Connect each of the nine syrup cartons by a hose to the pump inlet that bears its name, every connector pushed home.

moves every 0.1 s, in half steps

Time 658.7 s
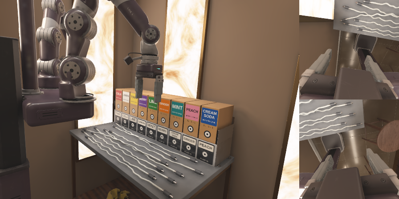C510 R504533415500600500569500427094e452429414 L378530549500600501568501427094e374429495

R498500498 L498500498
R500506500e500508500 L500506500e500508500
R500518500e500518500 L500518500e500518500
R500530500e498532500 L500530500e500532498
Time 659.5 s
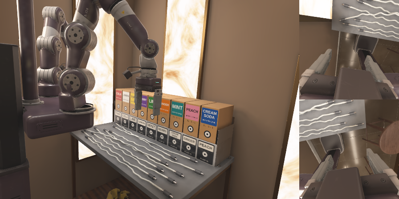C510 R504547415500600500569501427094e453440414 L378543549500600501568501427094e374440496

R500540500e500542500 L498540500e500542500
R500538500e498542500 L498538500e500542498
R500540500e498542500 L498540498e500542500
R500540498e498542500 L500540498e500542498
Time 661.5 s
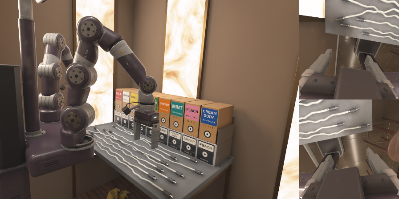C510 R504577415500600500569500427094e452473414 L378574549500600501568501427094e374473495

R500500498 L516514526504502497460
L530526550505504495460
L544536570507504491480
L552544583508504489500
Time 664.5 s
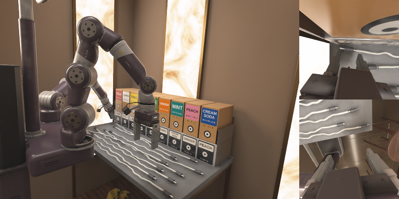C510 R504577415500600500569500427094e452473414 L429614625535591524558500418044e393525555

L507518505
L511528506
L511534506
L509530505
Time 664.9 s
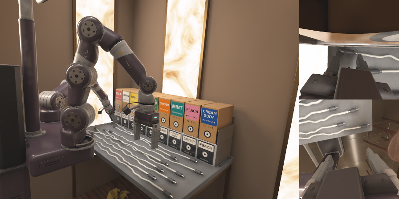C510 R504577415500600500569500427094e452473414 L431619627535591524558500418044e395531557

L504522501
L500512500
L498506498
hold
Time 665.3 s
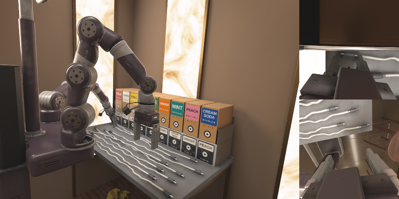C510 R504577415500600500569500427094e452473414 L432623627535591524558500418045e395534557

hold
L500500500
L500500500500500500479
hold
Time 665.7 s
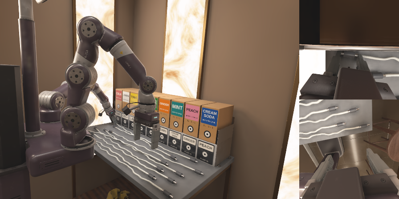C510 R504578415500600500569500427094e452473414 L432623627535591524558500418045e395534557

hold
hold
L495500497
L492498491
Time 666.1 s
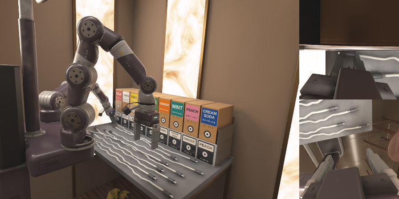C510 R504578415500600500569500427094e452473414 L432623627535590524557499418029e395534557

L483496484500500502500
L476494476
L469494469
L464494463
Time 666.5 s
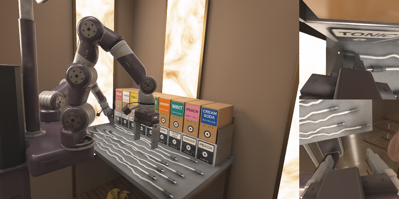C510 R504577415500600500569500427094e452473414 L427622623534591525558500418029e393528556

L466498467
L476498476
L485498484500502500515
hold
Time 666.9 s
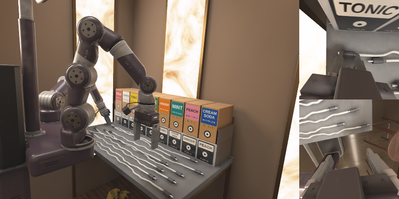C510 R504577415500600500569500427094e452473414 L422622618535591524557500418044e390524554

L497498496
hold
L500494498
L500484498
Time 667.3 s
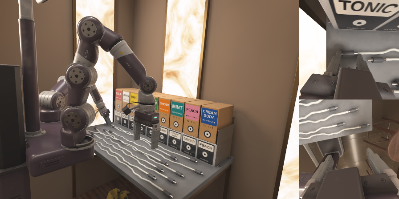C510 R504578415500600500569500427094e452473414 L422622618535591524557500418044e390523554

L500472498
L500460498
L500458500
L500464500
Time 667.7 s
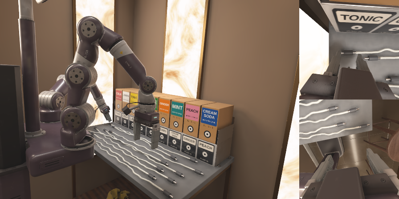C510 R504578415500600500569500427094e452473414 L422614618535591524557500418044e390519552

L500478498
L500488498
hold
hold
hold
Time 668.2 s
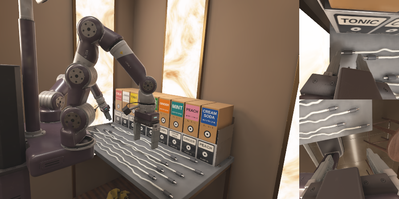C510 R504578415500600500569500427094e452473414 L422612618535591524557500418044e390517552

R505502505502504500460 L492498491500498500500
R514506512504512499460 L483496482500494500490
R524512522506520497460 L472490474500486500500
R534516533507528495470 L466484467500478500500
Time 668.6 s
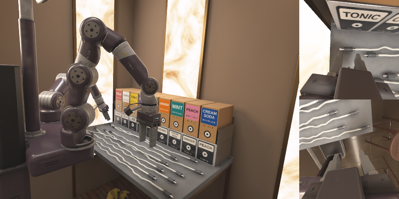C510 R506578417500600502565501424054e455474414 L420612616534591525560500420034e388514550

R541518540509532494500 L472484466498470500500
R543518542511536494500 L486488474498464500500
R545520541511536492500 L501494482498460500500
R545520541511536490500 L512500488498460500500
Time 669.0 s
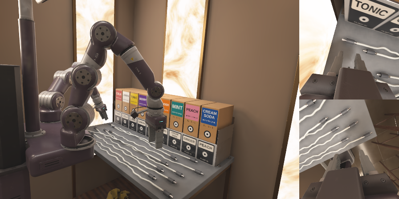C510 R514583425505600507545504411054e463476416 L415610610528591532576499435034e389507545

R545518541509536491500 L517500491498460500500
R545518541509536491500 L519502491498460500500
R545518541508536489500 L518500489498460500500
R545518541508536489500 L518502489498460500500
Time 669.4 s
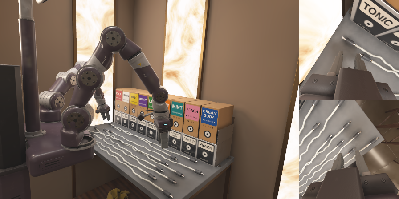C510 R525588435514598510518507402034e470479420 L420610608516591537593499463034e395506544

R545518541508536489500 L516502489500458498500
R545518539506536489500 L517500491502458498500
R545518537506536489500 L517498491502458498500
R545516537504536489500 L517500491502460500500
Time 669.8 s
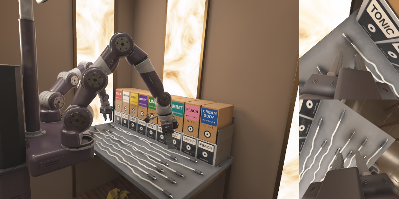C510 R534592444523597509493511401034e476483425 L423611606506591541600497491034e401506541

R545516539504536487500 L516500489504460499500
R545516539504536487500 L516502489502458500500
R545518537502536488500 L516500489502458498500e532512495
R546518535502536488500 L516502489500458498500e530510499
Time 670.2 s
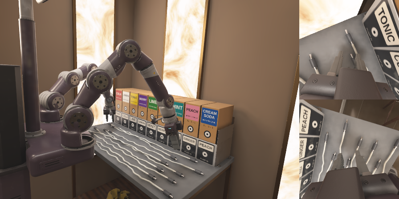C510 R544596452532595503468514406034e482488432 L427611604494591542598497521034e407509539

R547520537502536486500 L516502489500460500500
R549522541500536486500 L516502487500460500500
R552532546500534488500 L516500487502460500500
R557542552500532490500 L518500487502460498500
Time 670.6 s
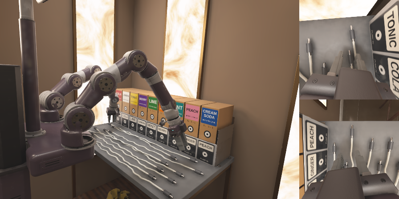C510 R554602461539592494447518417034e489497441 L431612602483591539588496548034e413512539

R561548553498530490500 L516502487502462500500
R559548551498526490500 L516502489500464500500
R545538539499520492500 L511500490500472500500
R528524526499512494500 L507498493500482498500
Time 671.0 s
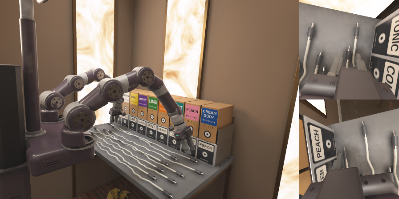C510 R565612471542590485433519428034e496513451 L435613600474591534573495568034e417516539

R512510512499506496500
L498498498500498500500
hold
hold
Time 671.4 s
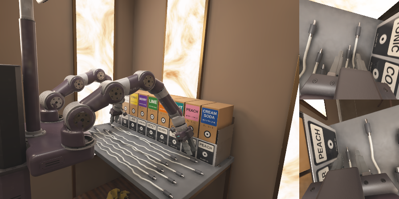C510 R567614473543589484431520430034e497516452 L435613600473591533570495571034e418516539

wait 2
R498496498
R497496496
hold
L500498498
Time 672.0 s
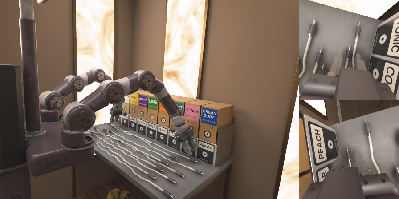C510 R567613472543589484432520430034e497516452 L435613600473591533570495571034e418517539

hold
hold
R500502502500500500496 L498508498502500500496
R501508506 L498518498
R502518512498498502500 L499530496
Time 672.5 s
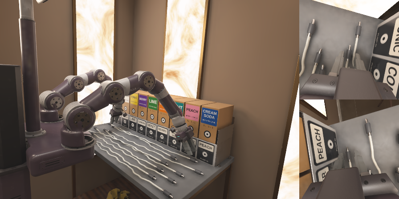C510 R567614473543589484432520430030e498517453 L435614600473590533570495571030e418518539

R505526515497498505500 L501536496
R505528515 L497532496
R504526514496500503500 L495522493
R501522508 L490508489
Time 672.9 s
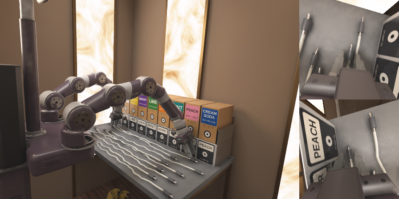C510 R568620476541590481431516429030e500524455 L435621599473590533570495571030e419522540

R501520504 L488502488
R500518500 L491502493
R500516500 L497508496
R500514500 L500512500
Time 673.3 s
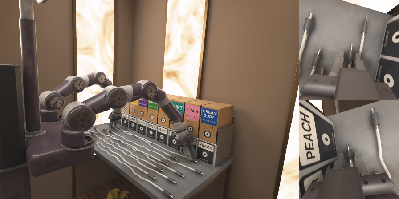C510 R568625477540590481431516429030e501528456 L434622598473590534570494571030e419521540

R502510502 L502512502
R500506500 L500508502
R500504500 L500502500
hold
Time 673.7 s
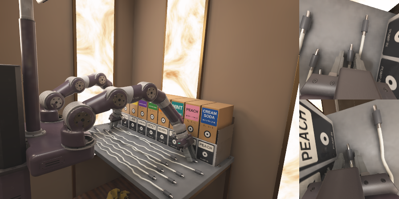C510 R569626477541589481432516429030e501530457 L434624598473590533570495571030e419523540

R498504498
hold
R498504498500500500470 L500502500500500500470
hold
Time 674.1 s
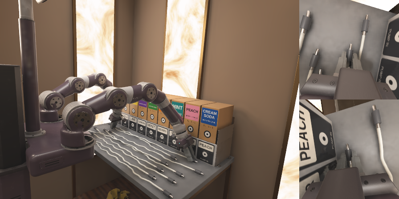C510 R568626477541589481432516429017e501530457 L434624598473590533570495571017e419523540

hold
hold
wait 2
R495494497502496500500 L500490500500504500500
R489484492500492500500 L500478498500510500500
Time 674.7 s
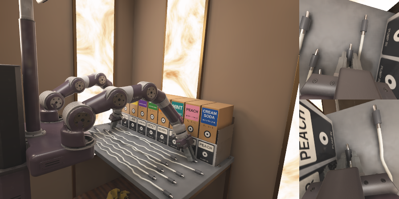C510 R568626477541589482433516428016e501529457 L434623598474590534572495570016e419523540

R475464484500486500500 L497458492500520500500
R459450482498480502500 L495444485500528500500
R440440490498472502500 L493436471500534500500
R423438502496468503500 L492440461498536500500
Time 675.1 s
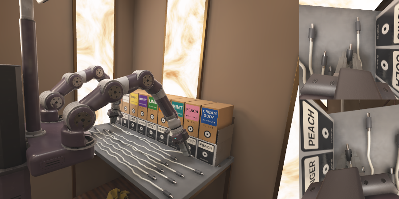C510 R561618474543589487443515419016e496515453 L434614595480590538583495556016e416512536

R411438512494464503500 L491442455498538500500
R406438517494464503500 L490444453498540502500
R404440520496464503500 L490446451498540502500
R404438518496462503500 L492444451498538502500
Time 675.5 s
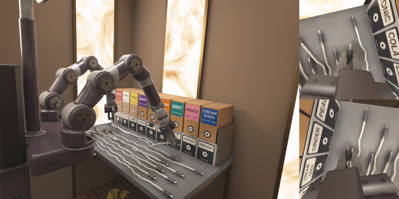C510 R540603478545589497469512406016e482499451 L432601585492590543596496527016e409498527

R404438518494462503500 L492444451498540502500
R404438520494462503500 L492444451498540500500
R404440522494462503500 L492446451498540500500
R405442524494462503500 L494446452498540502500
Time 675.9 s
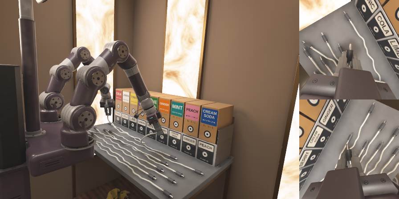C510 R521590483544590506496509400016e467486445 L430590575503590543600497498016e401486516

R417448538496462503500 L506450463498538502500
R430456558496462503500 L522456474498538502500
R449464585496462503500 L541464489498538502500
R460472604496462501500 L555468499498536500500
